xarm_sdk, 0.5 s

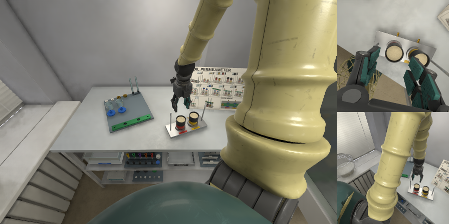R 491 -443 207, 1 1 -100, -31 -95 -1, 60. Head -39 45. Camera 112 -51 705, 55 -44 -71, -63 -78 0
arm.set_servo_cartesian([491.4, -443.2, 206.8, -179.5, -0.3, -17.8])
arm.set_gripper_position(454)
head.move(-38.8, 45.4)

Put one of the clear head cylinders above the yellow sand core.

arm.set_servo_cartesian([597.2, -395.4, 210.9, -179.5, 0.0, -17.8])
arm.set_gripper_position(475)
head.move(-38.7, 45.3)
